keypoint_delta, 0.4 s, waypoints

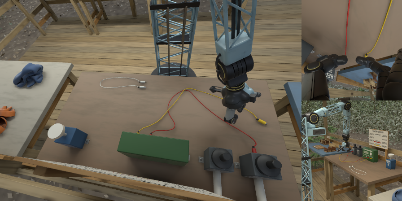R 316 607 250, 34 91 -24, 66 -5 75, 21, tips 0 -23 157, 30 125 157, 0 21 160, -30 125 157. Camera 698, -11 86 50, 99 13 0

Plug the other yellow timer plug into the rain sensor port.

R618543496518501511506500530t500500500i500499500m500501500r500499501
